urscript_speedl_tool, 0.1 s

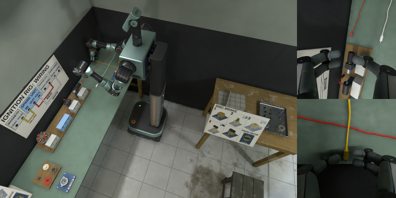R -586 1408 1351, -3 100 1, -28 0 -96, 23, tips 0 -21 130, 12 20 131, -12 20 131. L -609 1205 982, -44 83 35, 83 52 -19, 23, tips 0 21 129, 12 -19 131, -12 -19 131. Base. Camera 1433, -1 85 52, 100 1 0

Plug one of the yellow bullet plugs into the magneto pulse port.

speedl(in_tool([0.004, 0.004, 0.072, 0.00, 0.02, 0.04]), a=5) # right
rq_move(208) # right
set_thumb([0.000, 0.000, 0.000]) # right
set_index([0.000, 0.000, 0.000]) # right
set_middle([0.000, 0.000, 0.000]) # right
speedl(in_tool([0.000, 0.000, 0.000, 0.00, 0.00, 0.00]), a=5) # left
rq_move(209) # left
set_thumb([0.000, 0.000, 0.000]) # left
set_index([0.000, 0.000, 0.000]) # left
set_middle([0.000, 0.000, 0.000]) # left
set_base([0.000, 0.000, 0.00])
